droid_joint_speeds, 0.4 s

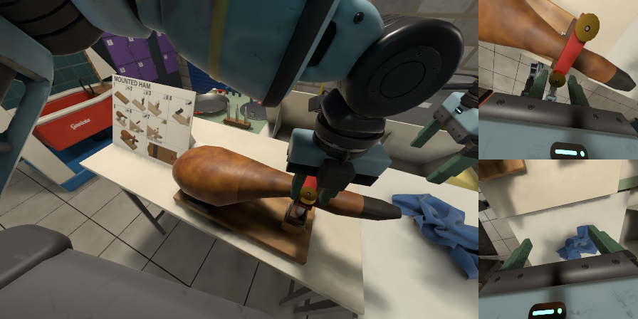R joints 116 48 -66 90 -89 114 -37, 531 -314 235, 0 0 -100, 98 -18 0, 110. L joints 154 2 -106 98 128 -74 86, 376 -63 229, 0 0 -100, 1 -100 0, 40. Torso joints 419. Base. Head 14 45. Camera 187 20 480, 69 17 -70, 25 -97 0

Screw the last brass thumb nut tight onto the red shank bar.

[0.02, -0.01, 0.00, -0.01, 0.00, 0.01, 0.00, 0.00, 0.08, -0.02, -0.06, -0.01, 0.09, 0.04, 1.54, 0.71, -0.005, 0.000, 0.000, 0.000, 0.00, 0.00]
